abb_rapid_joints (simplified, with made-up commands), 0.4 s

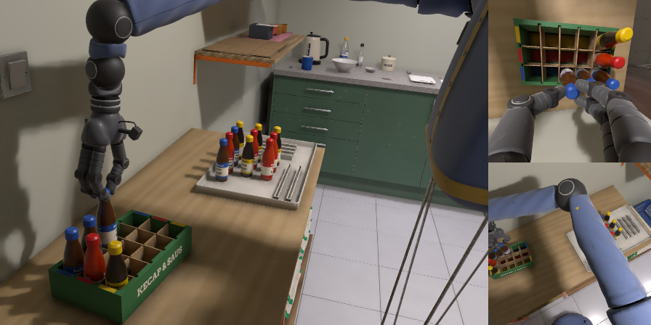R joints 93 6 -109 78 -67 8 77, 827 139 207, 0 9 -100, 7 99 9, 13, tips 0 -17 175, 15 19 177, -15 19 177. Torso joints 921. Base. Camera 288 879 663, 26 -88 -39, -95 -31 7
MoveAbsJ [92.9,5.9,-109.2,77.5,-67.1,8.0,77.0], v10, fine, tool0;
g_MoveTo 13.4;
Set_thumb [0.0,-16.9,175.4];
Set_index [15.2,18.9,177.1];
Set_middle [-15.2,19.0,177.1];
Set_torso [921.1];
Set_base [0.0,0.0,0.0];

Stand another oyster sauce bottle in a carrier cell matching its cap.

MoveAbsJ [90.3,5.4,-110.4,76.0,-65.2,6.2,76.1], v100, fine, tool0;
g_MoveTo 0.4;
Set_thumb [0.0,5.2,165.0];
Set_index [15.2,1.0,170.0];
Set_middle [-15.2,0.8,170.2];
Set_torso [922.2];
